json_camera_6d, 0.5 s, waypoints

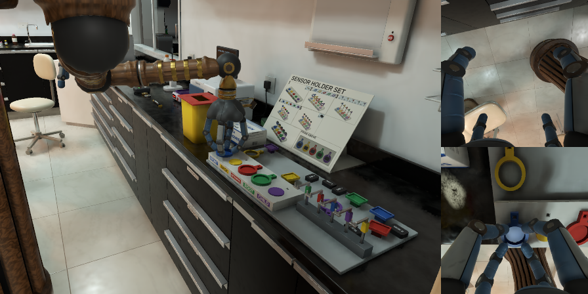R 16 2 1125, -3 92 39, -27 37 -89, 43, tips 0 -29 178, 33 0 178, 0 34 178, -33 0 178. L -494 -253 1179, -4 92 39, 89 20 -40, 195, tips 0 110 179, 110 0 179, 0 -110 179, -110 0 179. Base. Camera 506, 4 -92 -39
{"right": {"position": [0.016, 0.002, 1.125], "rotation": [0.962, 0.133, -0.238, -0.271, 0.368, -0.889], "gripper": 0.043, "thumb": [0.000, -0.029, 0.178], "index": [0.033, 0.000, 0.178], "middle": [0.000, 0.034, 0.178], "ring": [-0.033, 0.000, 0.178]}, "left": {"position": [-0.494, -0.253, 1.179], "rotation": [0.446, -0.332, 0.832, 0.895, 0.202, -0.398], "gripper": 0.195, "thumb": [0.000, 0.110, 0.179], "index": [0.110, 0.000, 0.179], "middle": [0.000, -0.110, 0.179], "ring": [-0.110, 0.000, 0.179]}, "base": [0.000, 0.000, 0.000]}

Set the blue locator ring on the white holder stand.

{"right": {"position": [0.016, 0.005, 1.126], "rotation": [0.962, 0.132, -0.237, -0.270, 0.371, -0.889], "gripper": 0.051, "thumb": [0.000, -0.039, 0.178], "index": [0.039, 0.000, 0.178], "middle": [0.000, 0.039, 0.178], "ring": [-0.039, 0.000, 0.178]}, "left": {"position": [-0.494, -0.253, 1.179], "rotation": [0.445, -0.333, 0.831, 0.895, 0.203, -0.398], "gripper": 0.195, "thumb": [0.000, 0.110, 0.179], "index": [0.110, 0.000, 0.179], "middle": [0.000, -0.110, 0.179], "ring": [-0.110, 0.000, 0.179]}, "base": [0.000, 0.000, 0.000]}
